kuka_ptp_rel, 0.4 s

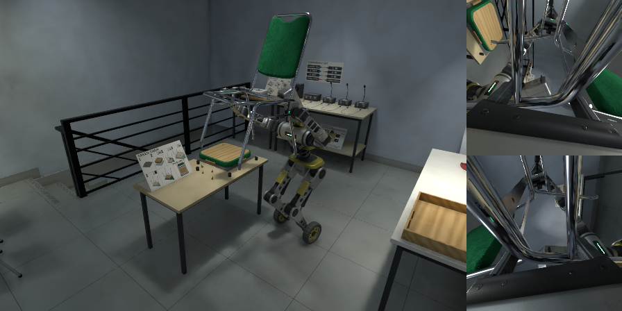R joints 116 38 -69 51 -4 95 37, 417 -162 1303, -33 94 -2, 8 1 -100, 94. L joints 119 39 -74 43 -1 103 36, 418 204 1303, -33 -94 -2, -8 1 100, 95. Torso joints 251. Base. Camera 1680 1375 1720, -55 -74 -40, -80 59 0

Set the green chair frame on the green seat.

R: GRIP(84.3)
L: PTP_REL {A1 -0.05, A2 -0.03, A3 -0.01, A4 -0.04, A5 -0.01, A6 0.01, A7 -0.06}
L: GRIP(84.3)
SET_base({forward 52.5, left -6.0, turn_left -13.88})
